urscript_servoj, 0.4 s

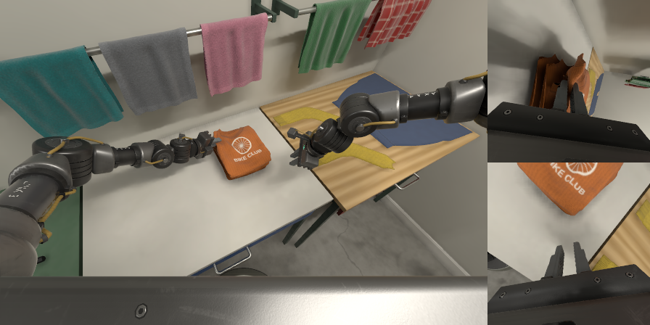R joints 95 35 -122 111 -41 -18 -103, 538 -183 998, 31 27 -91, 95 -19 26, 20. L joints 65 28 -109 73 7 -11 -21, 696 117 919, 67 -55 -50, 24 -48 84, 8. Torso joints 873. Base. Head 0 54. Camera 123 0 1559, 58 0 -81, 0 -100 0
servoj([1.6662, 0.6165, -2.1232, 1.9393, -0.7073, -0.3088, -1.7893]) # right
rq_move(209) # right
servoj([1.1331, 0.4938, -1.9109, 1.2730, 0.1306, -0.1869, -0.3627]) # left
rq_move(237) # left
set_torso([0.873])
set_base([0.000, 0.000, 0.0000])
set_head([-0.0005, 0.9499])

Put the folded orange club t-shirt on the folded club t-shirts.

servoj([1.6666, 0.6156, -2.1230, 1.9397, -0.7082, -0.3092, -1.7880]) # right
servoj([1.0890, 0.5024, -1.8979, 1.2516, 0.2152, -0.1409, -0.3803]) # left
rq_move(245) # left
set_base([0.000, 0.000, -0.0001])
